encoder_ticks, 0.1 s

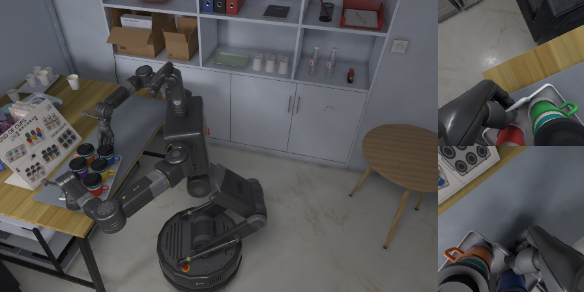R joints 95 54 -100 106 89 -65 146, 492 -176 853, 15 76 -63, 3 -64 -76, 0, tips 16 42 124, 22 53 125, 5 50 124, -12 51 121, -27 53 109. L joints 89 46 -91 94 90 -71 129, 526 153 851, -1 -77 -64, -17 -63 76, 0, tips 16 -41 123, 21 -51 125, 5 -49 122, -12 -47 122, -28 -52 109. Torso joints 237. Base. Camera -85 1235 2094, -3 -75 -66, -100 5 -1
3131,2666,906,3256,3056,1308,3712,0,16,42,124,22,53,125,5,50,124,-12,51,121,-27,53,109,3058,2576,1014,3116,3074,1240,3518,0,16,-41,123,21,-51,125,5,-49,122,-12,-47,122,-28,-52,109,237,0,0,2048

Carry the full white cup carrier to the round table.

3132,2660,910,3257,3055,1306,3688,0,21,78,103,19,34,115,5,43,120,-12,47,119,-27,51,108,3055,2633,1014,3200,3047,1251,3595,0,20,-76,103,19,-31,115,5,-45,120,-11,-44,120,-26,-50,108,237,0,0,2048
